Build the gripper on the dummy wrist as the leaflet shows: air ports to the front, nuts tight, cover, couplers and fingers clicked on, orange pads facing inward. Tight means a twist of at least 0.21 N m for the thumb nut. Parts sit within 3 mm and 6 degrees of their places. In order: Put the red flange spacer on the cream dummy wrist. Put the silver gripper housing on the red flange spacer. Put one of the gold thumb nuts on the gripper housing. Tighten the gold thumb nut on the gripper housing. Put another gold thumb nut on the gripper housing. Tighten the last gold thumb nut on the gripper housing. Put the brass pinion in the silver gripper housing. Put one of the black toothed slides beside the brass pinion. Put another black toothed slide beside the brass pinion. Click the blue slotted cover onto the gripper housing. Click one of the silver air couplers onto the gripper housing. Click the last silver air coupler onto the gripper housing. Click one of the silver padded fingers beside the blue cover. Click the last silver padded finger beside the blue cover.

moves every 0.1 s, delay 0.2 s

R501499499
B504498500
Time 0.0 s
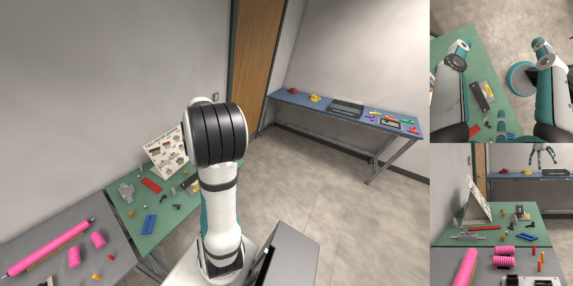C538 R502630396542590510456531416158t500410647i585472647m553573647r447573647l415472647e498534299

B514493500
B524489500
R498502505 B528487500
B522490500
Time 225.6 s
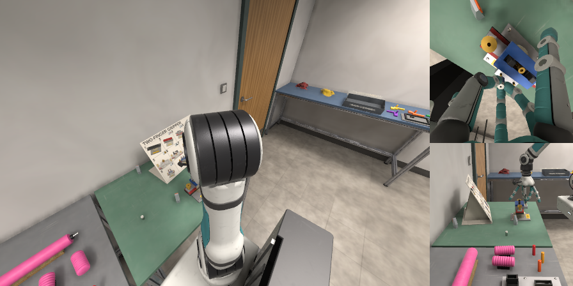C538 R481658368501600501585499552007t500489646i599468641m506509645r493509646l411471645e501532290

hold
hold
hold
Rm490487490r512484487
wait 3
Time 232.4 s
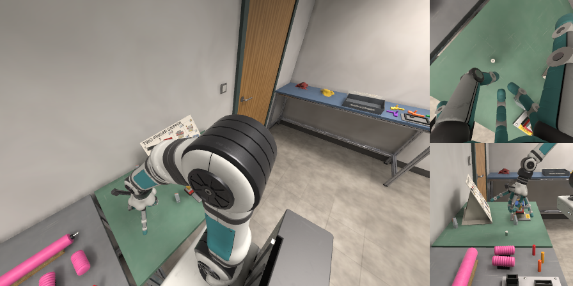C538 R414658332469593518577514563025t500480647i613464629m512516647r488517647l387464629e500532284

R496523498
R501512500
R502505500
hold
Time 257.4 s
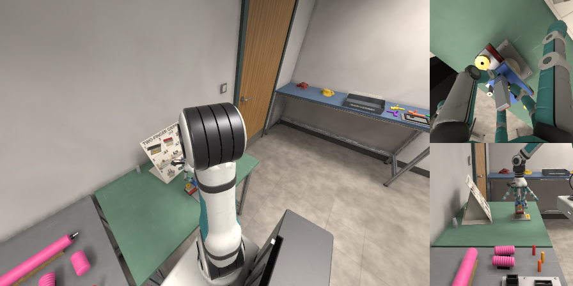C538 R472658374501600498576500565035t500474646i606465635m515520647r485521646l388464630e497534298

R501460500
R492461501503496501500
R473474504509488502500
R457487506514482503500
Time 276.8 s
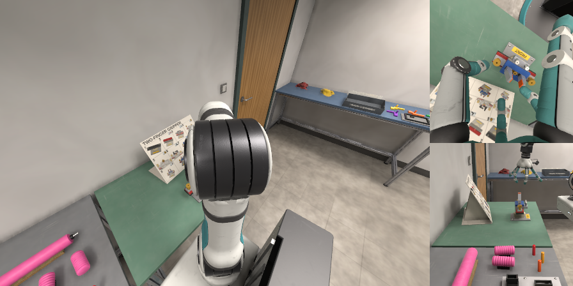C538 R495628386497599515403501475080t500452647i611464631m528538647r472539646l387464630e502532281

R531479503509536505500
R529480503509533505500
R523484503507526504500
R515490502505517503500
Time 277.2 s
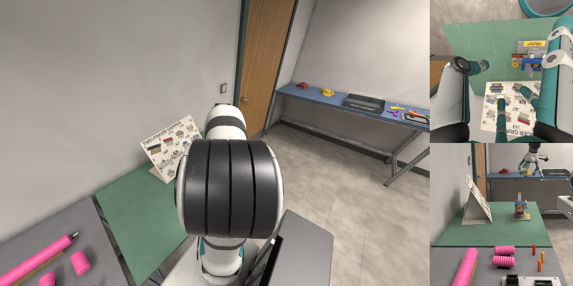C538 R510618388501595530406491533080t500452647i611464631m528538647r472539646l387464629e501533272

R508494502503509502500
R503498501501504500500
hold
R500500500
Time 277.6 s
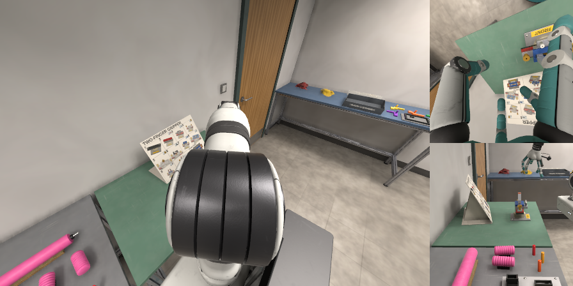C538 R513615388503594533411488544080t500452647i611464631m528538647r472539646l387464629e501533269

hold
hold
hold
hold
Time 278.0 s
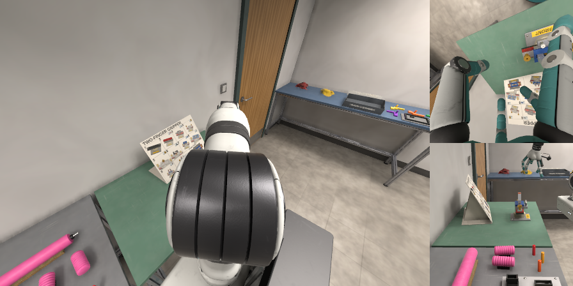C538 R513615388504594533411488544080t500452647i611464631m528538647r472539646l387464629e501533269

hold
hold
hold
hold
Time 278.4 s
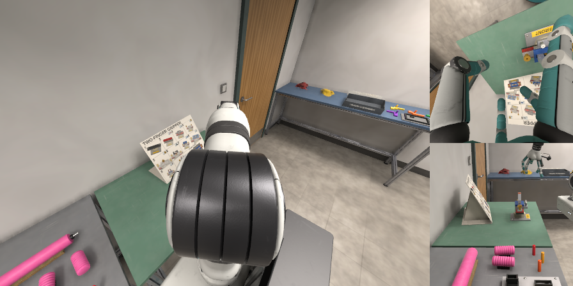C538 R513615388504594533411488544080t500452647i611464631m528538647r472539646l387464629e501533269

done
